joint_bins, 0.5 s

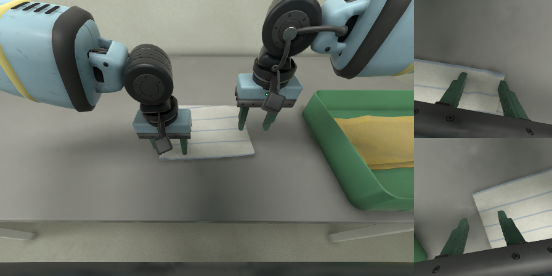R joints 147 31 -101 105 -73 85 -108, 491 -115 94, 1 0 -100, 0 100 0, 51. L joints 149 26 -112 112 106 -73 80, 458 91 34, 0 1 -100, 0 100 1, 54. Torso joints 278. Base. Head 0 52. Camera 228 0 372, 62 0 -78, 0 -100 0

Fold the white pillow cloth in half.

128 128 128 128 128 128 128 118 123 127 125 128 122 131 129 126 128 128 128 128 128 128
